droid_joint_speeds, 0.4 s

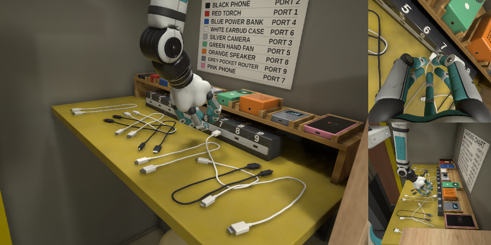R joints 26 66 123 -28 -48 100, 501 -122 79, 64 7 -77, -11 -98 -18, 26, tips 0 -22 146, 21 -6 146, 11 17 146, -12 17 146, -20 -7 146. Torso joints 964. Base. Camera 28 -582 300, 62 71 -34, 77 -64 5

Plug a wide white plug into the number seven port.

[0.01, -0.01, 0.02, -0.02, -0.01, -0.01, 0.80, 0.000, 0.000, 0.000, 0.000, 0.000, 0.000, 0.000, 0.000, 0.000, 0.000, 0.000, 0.000, 0.000, 0.000, 0.000, 0.000, 0.000, 0.000, 0.000]
